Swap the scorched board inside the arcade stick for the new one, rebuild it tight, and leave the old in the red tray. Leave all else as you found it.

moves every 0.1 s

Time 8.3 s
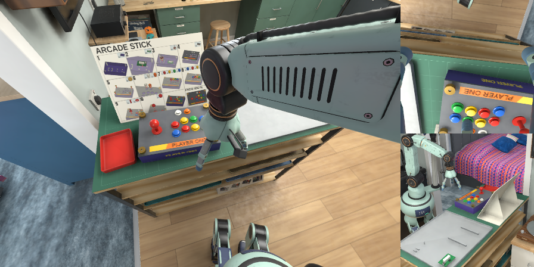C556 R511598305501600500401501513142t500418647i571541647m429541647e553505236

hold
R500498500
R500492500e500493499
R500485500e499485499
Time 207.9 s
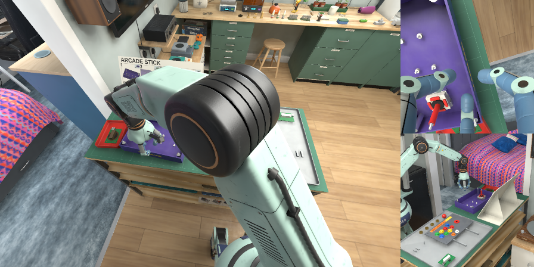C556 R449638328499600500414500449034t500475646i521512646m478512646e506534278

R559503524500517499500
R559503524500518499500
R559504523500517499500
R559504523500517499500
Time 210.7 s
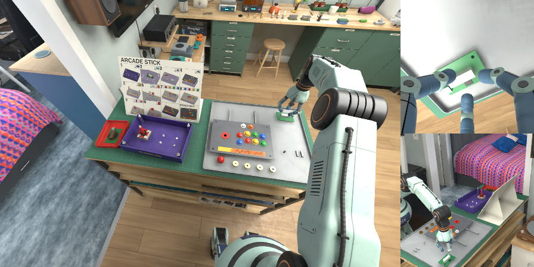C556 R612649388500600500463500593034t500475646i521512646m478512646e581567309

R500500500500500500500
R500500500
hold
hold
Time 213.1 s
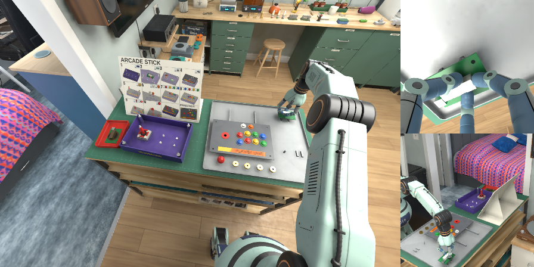C556 R612654390500600501464500593015t500485646i513508645m486508646e582573311

R500483500
R500487500
R500491500
hold
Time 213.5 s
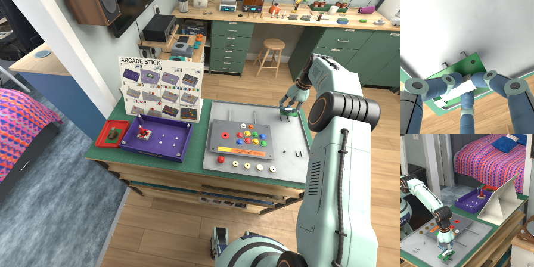C556 R612649390500600500464500593015t500485646i513508645m486508646e582571310

R500499500
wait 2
B500502500
B500505500
Ri493496497m508492495 B500510500
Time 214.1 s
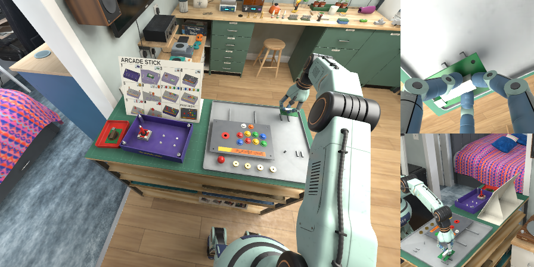C556 R612649390500600500464500593015t500485646i513508645m486508646e582571310

B500515500
B500520499
B499524499
B499528500
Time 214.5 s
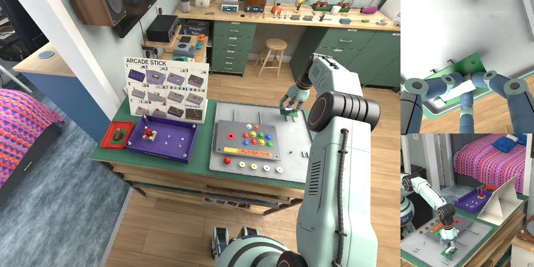C556 R612649390500600500464500593015t500484646i513507645m486507646e582571310

B500531500
B500534500
B500536499
B500536499
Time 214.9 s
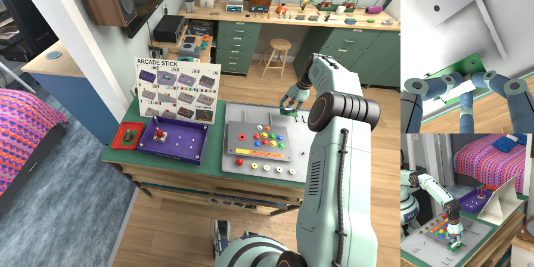C556 R612649390500600500464500593015t500484646i513507645m486507646e582571310

B499537499
B499536500
B500535500
B500533500
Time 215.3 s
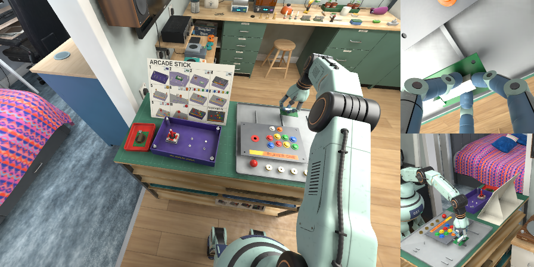C556 R613649390500600500464500593015t500484646i513507645m486507646e582571310

B500530499
B500526499
Ri494495497 B499523500
B499518500
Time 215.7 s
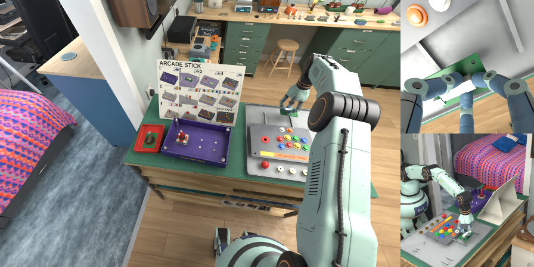C556 R613649390500600500464500593015t500484646i513507645m486507646e582571310

B500514500
B500509500
hold
hold
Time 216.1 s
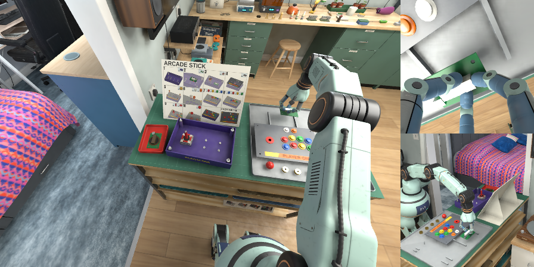C556 R613649390501600500464500593015t500484646i513507645m486507646e583570310

hold
hold
hold
R493499497
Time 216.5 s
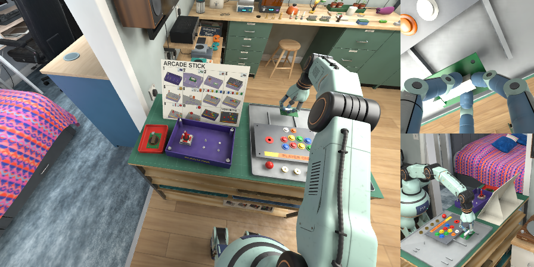C556 R612649390500600500464500593015t500484646i513507645m486507646e582571310

R486498494
R475496489500501500500
R465495485
R455493481500501499500t499509496m509492495
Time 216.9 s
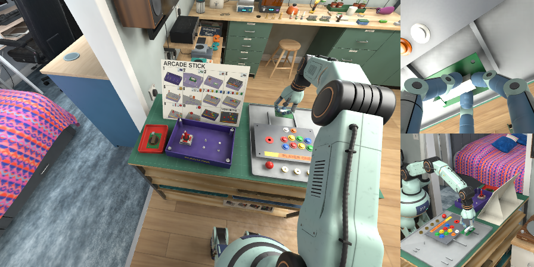C556 R602648385500600501465500594015t500484646i513507645m486507646e576558307

R448492478t499510495i492495495m511491493
R444492476t499511494i490493494m512490492
R444492475499501500500t499512494m513489492
R444492475t499512494
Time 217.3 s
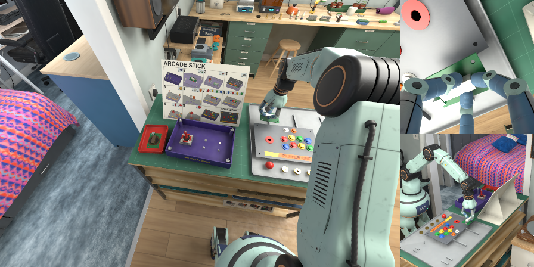C556 R579645375502600501466500594015t500484645i513507645m486507645e564541300

R443493475499501500500t499512494
R444494476
R444495476t499510495i493495496m510491493
R443496476499501500500t499511494i491494495m512490492
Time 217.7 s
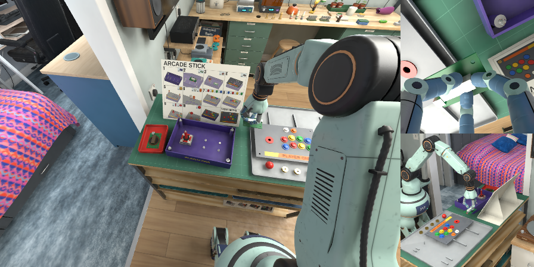C556 R555642364502600501466500594015t500484645i513507645m486507645e553531292

R443498475t499512494m513489492
R443500475t499510495i493495496m510491493
R444501476500501500500t499512495i491494496m512490493
R445505476t499512494i491494495m512489492
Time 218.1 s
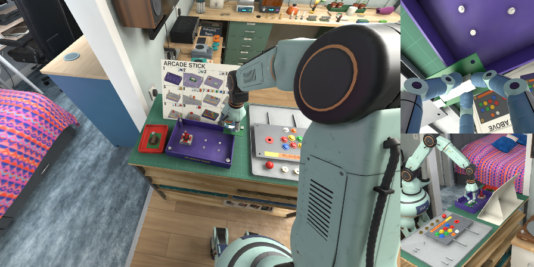C556 R530642353504600501468500595015t500484645i513507645m486507645e542526286

R449511478t499511495i492495496m511490493
R459517483499501501500t499512494i491494495m513489492
R469520487t499512494
R480517491t499512494
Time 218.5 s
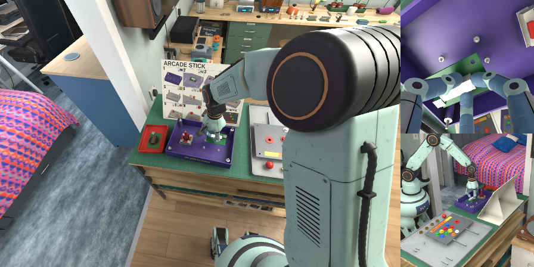C556 R512649345503600500469501595015t500484646i513507645m486507645e534528286

R488511494500500500500t499511495i493495497m510490494
R495505497t499509496i496497498m508492495
Rt499509496
R500500500t499509496
Rt499509496
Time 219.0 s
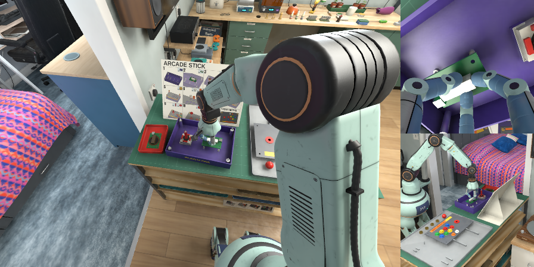C556 R508652344504600500469501595015t500484646i513507645m486507646e532529287

hold
R500502501500500501500
R500505501500500502500
R501506501501499502500
R501506500
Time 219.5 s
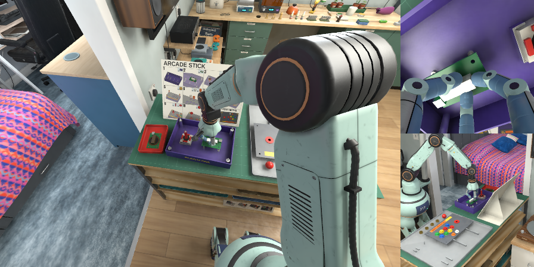C556 R508653344501600501468500595015t500484646i513507645m486507646e532530288

R500505500500500501500
R500506500
R500506500
R500506500
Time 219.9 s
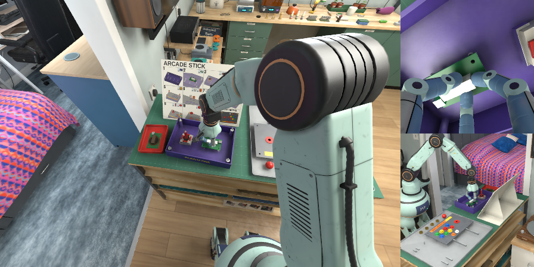C556 R509656344501600501468499595015t500484646i513507645m486507646e532531289

R500505500
R500504500
R500504500
R500505500
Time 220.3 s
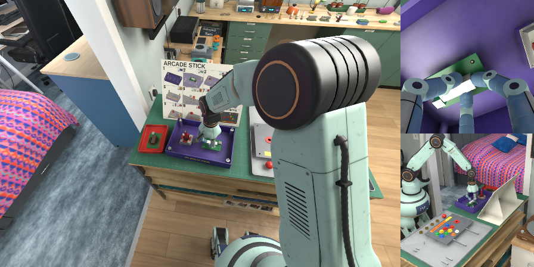C556 R509658344501600501468499595015t500484646i513507645m486507646e532532290

R500505500t499510495i496496497m509491494
R500504500i497497498m509492495
R500504500t499510495
R499503500t499510495
